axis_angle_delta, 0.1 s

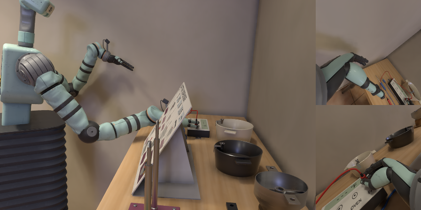R 701 -366 59, 95 16 -25, 16 -99 -3, 8, tips 15 29 104, 19 50 106, 4 50 105. L 553 109 274, 40 -86 -31, -79 -49 36, 81, tips 13 10 103, 18 -89 104, 3 -89 105. Base. Camera -43 -1411 438, 45 86 -23, 89 -46 4

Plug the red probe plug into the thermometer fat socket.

right position: 0.1 0.1 -0.9; rotation: 0.45 0.89 0.09 0.5; gripper: 0.0; thumb: 0.3 3.1 -1.7; index: -0.4 -2.4 -1.2; middle: 0.1 -1.1 -0.5
left position: 0.1 0.0 0.0
base: 0.0 0.0 0.0
